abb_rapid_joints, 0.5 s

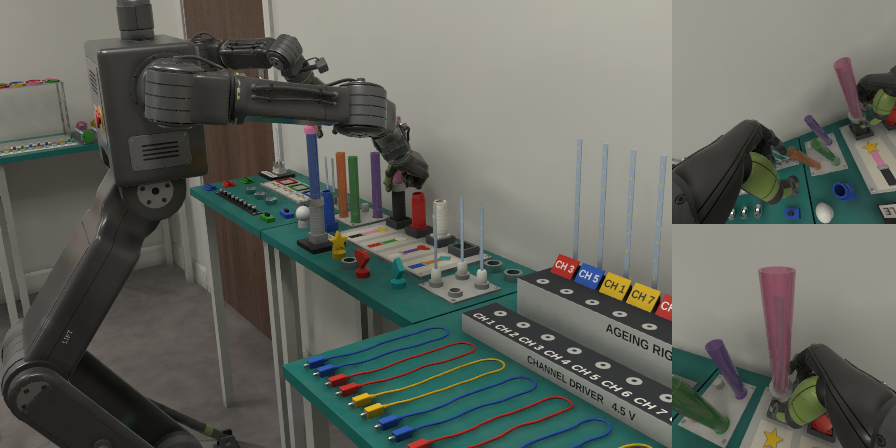R joints 81 9 -107 67 62 -24 84, 596 114 860, -9 56 -82, 99 14 -1, 21, tips 14 22 124, 15 72 125, 6 43 72, -10 40 64, -21 39 58. L joints 88 56 -86 123 54 -92 88, 473 240 985, 0 0 -100, -92 -39 0, 20, tips 15 -22 124, 15 -72 125, 6 -43 74, -10 -40 66, -21 -39 59. Torso joints 415. Base. Camera -184 -1518 1352, 34 89 -31, 93 -37 -6
T_ROB_R: MoveAbsJ [80.9,9.0,-107.2,66.7,62.0,-23.8,83.6], vmax, fine, tool0;
T_ROB_R: g_MoveTo 20.9;
T_ROB_R: Set_thumb [14.4,21.8,124.0];
T_ROB_R: Set_index [15.5,72.1,125.2];
T_ROB_R: Set_middle [6.4,43.2,72.2];
T_ROB_R: Set_ring [-9.6,39.9,64.3];
T_ROB_R: Set_little [-21.2,39.3,57.8];
T_ROB_L: MoveAbsJ [87.9,56.3,-85.6,122.6,53.5,-91.6,87.7], vmax, fine, tool0;
T_ROB_L: g_MoveTo 20.4;
T_ROB_L: Set_thumb [15.2,-22.2,123.9];
T_ROB_L: Set_index [15.1,-71.8,125.0];
T_ROB_L: Set_middle [6.1,-43.5,73.9];
T_ROB_L: Set_ring [-10.0,-40.0,66.2];
T_ROB_L: Set_little [-21.0,-39.4,59.4];
Set_torso [414.7];
Set_base [0.0,0.0,0.0];

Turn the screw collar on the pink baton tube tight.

T_ROB_R: MoveAbsJ [76.3,9.4,-99.7,72.1,40.4,-37.5,105.0], vmax, fine, tool0;
T_ROB_R: g_MoveTo 1.9;
T_ROB_R: Set_thumb [16.0,36.6,121.0];
T_ROB_R: Set_index [17.4,57.9,122.2];
T_ROB_R: Set_middle [6.4,43.2,71.4];
T_ROB_R: Set_ring [-10.2,39.8,62.8];
T_ROB_R: Set_little [-20.3,38.7,56.5];
T_ROB_L: MoveAbsJ [87.8,56.3,-85.7,122.7,53.4,-91.6,87.8], vmax, fine, tool0;
T_ROB_L: g_MoveTo 20.9;
T_ROB_L: Set_thumb [14.9,-22.6,123.9];
T_ROB_L: Set_index [15.0,-70.9,125.0];
T_ROB_L: Set_middle [6.0,-43.7,74.2];
T_ROB_L: Set_ring [-10.1,-40.0,66.3];
T_ROB_L: Set_little [-21.5,-38.6,59.0];
